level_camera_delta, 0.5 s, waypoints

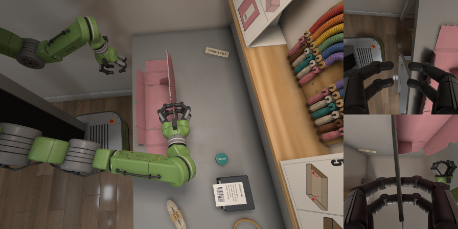R -8 602 260, -7 33 94, -99 6 -9, 0, tips 18 -10 128, 18 5 125, -18 7 127, -18 -9 126. L -286 712 500, 11 99 1, 99 -11 9, 25, tips 18 20 131, 18 -20 130, -18 -21 130, -18 20 130. Base. Camera 799, -2 94 35, 100 2 0

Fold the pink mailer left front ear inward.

R500506500500500502500t501507496i500489491m500488491r500514492 L510570510499503520501t500501500i500500500m500500500r500500501 B499500500
